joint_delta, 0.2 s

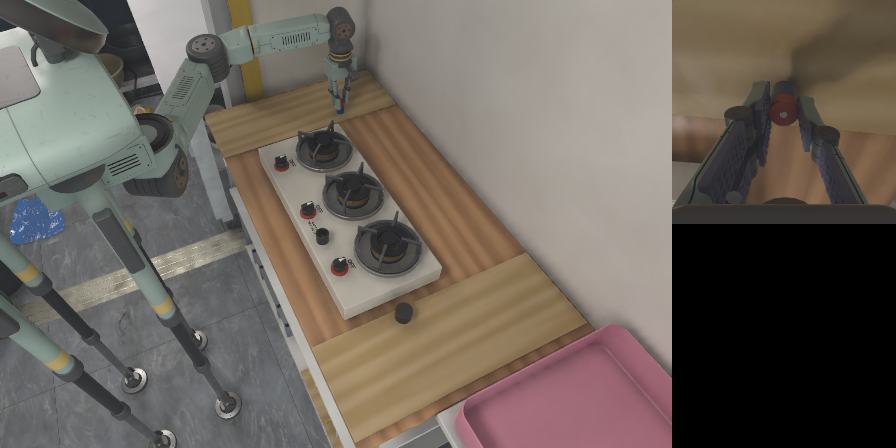R joints -50 97 90 70 83 93 74, 831 165 857, 0 0 -100, 100 -6 0, 22. Torso joints 619. Base. Camera 145 -810 1763, 34 51 -79, 82 -57 -1

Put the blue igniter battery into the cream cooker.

R500510493499493510500478 B500500500
